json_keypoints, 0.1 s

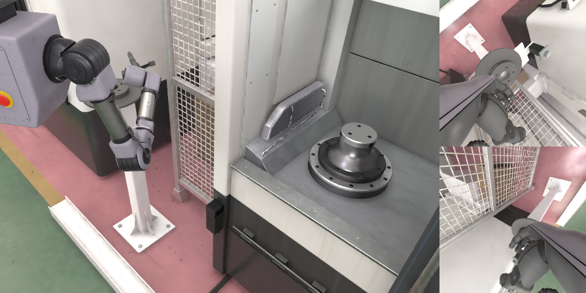R 528 -126 1308, 80 53 28, 33 0 -94, 52, tips 15 14 125, 23 80 125, 5 81 125, -14 81 122, -35 81 110. L 528 126 1310, 80 -53 28, -33 0 94, 52, tips 15 -14 125, 24 -81 126, 5 -80 126, -14 -81 122, -35 -81 110. Base. Camera -770 -735 1977, 77 14 -62, 19 -98 2
{"right": {"points": [431.9, -189.8, 1274.6, 516.4, -126.5, 1341.9, 539.9, -126.3, 1274.3], "thumb": [14.8, 13.7, 124.5], "index": [23.5, 79.8, 125.2], "middle": [5.0, 80.6, 125.1], "ring": [-13.8, 80.9, 121.8], "little": [-35.2, 81.0, 109.5]}, "left": {"points": [431.9, 190.2, 1276.4, 516.0, 126.3, 1343.8, 539.5, 126.0, 1275.9], "thumb": [14.8, -13.6, 124.5], "index": [23.5, -80.5, 125.5], "middle": [5.0, -80.2, 125.7], "ring": [-13.8, -80.8, 121.7], "little": [-35.2, -81.0, 109.5]}, "base": [0.0, 0.0, 0.000]}

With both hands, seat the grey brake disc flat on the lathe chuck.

{"right": {"points": [432.1, -189.9, 1275.0, 516.5, -126.2, 1342.1, 539.8, -126.0, 1274.6], "thumb": [14.8, 13.4, 124.5], "index": [23.3, 79.9, 125.2], "middle": [5.0, 79.9, 125.8], "ring": [-14.3, 80.7, 121.7], "little": [-35.2, 80.9, 109.5]}, "left": {"points": [432.2, 190.0, 1276.3, 516.3, 126.5, 1343.9, 539.9, 126.0, 1276.2], "thumb": [14.8, -13.3, 124.6], "index": [23.3, -79.9, 126.2], "middle": [5.0, -80.4, 125.8], "ring": [-14.2, -80.6, 121.7], "little": [-35.2, -80.9, 109.5]}, "base": [-1.0, -19.5, 0.082]}
